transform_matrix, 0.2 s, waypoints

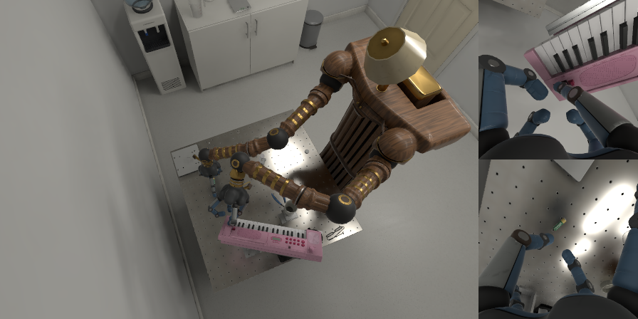R 847 -177 137, 0 0 -100, -98 19 0, 29, tips 0 -25 179, 146 0 157, 0 24 179, -146 0 157. L 854 249 574, 43 60 -68, -90 38 -23, 15, tips 0 1 179, 35 0 132, 0 -34 133, -34 0 132. Camera 879 525 1773, -13 -41 -90, -93 36 -3
right matrix: -0.186 -0.983 0.003 0.847 -0.983 0.186 0.004 -0.177 -0.005 -0.002 -1.000 0.137; gripper: 0.029; thumb: 0.000 -0.025 0.179; index: 0.146 0.000 0.157; middle: 0.000 0.024 0.179; ring: -0.146 0.000 0.157
left matrix: -0.115 -0.896 0.428 0.854 -0.707 0.376 0.599 0.249 -0.698 -0.234 -0.677 0.574; gripper: 0.015; thumb: 0.000 0.001 0.179; index: 0.035 0.000 0.132; middle: 0.000 -0.034 0.133; ring: -0.034 0.000 0.132

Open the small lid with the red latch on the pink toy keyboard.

right matrix: -0.186 -0.983 0.002 0.846 -0.983 0.186 0.004 -0.177 -0.005 -0.002 -1.000 0.138; middle: 0.000 0.025 0.179; ring: -0.147 0.000 0.157
left matrix: -0.113 -0.896 0.429 0.852 -0.706 0.376 0.600 0.246 -0.699 -0.235 -0.675 0.587
